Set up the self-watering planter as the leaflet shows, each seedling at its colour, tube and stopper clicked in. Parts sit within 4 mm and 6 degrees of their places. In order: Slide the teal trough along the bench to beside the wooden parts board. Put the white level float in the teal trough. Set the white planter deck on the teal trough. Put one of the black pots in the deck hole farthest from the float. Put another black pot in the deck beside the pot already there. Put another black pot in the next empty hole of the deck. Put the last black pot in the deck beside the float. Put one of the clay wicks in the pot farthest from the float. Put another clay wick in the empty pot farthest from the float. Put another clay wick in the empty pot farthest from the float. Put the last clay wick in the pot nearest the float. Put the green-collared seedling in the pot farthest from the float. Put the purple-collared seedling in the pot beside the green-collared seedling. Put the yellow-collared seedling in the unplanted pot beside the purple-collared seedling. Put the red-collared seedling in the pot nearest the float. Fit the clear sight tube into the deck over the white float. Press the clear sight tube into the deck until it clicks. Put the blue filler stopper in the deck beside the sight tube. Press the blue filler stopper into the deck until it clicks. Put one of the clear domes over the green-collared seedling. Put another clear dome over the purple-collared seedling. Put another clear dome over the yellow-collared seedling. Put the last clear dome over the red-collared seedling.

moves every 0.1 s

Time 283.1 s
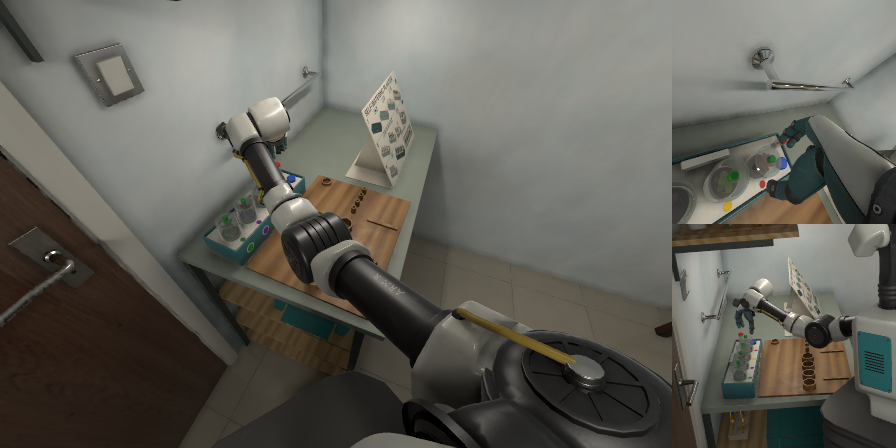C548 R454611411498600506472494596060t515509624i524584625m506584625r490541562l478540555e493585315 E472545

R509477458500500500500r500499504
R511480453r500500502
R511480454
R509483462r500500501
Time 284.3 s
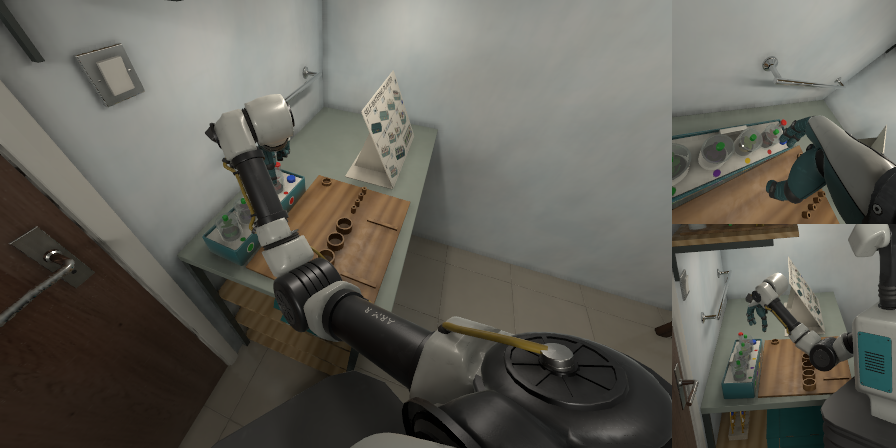C548 R459601389498600506472494596061t515509624i523585626m506584625r490540566l479539559e490600302 E472545

hold
hold
hold
hold
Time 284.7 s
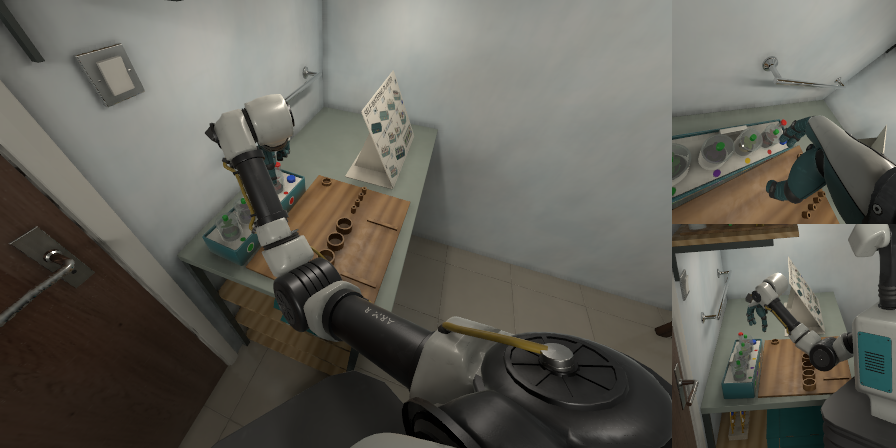C548 R459601389498600506472494596061t515509624i523585626m506584625r490540566l479539559e490600302 E472545

done
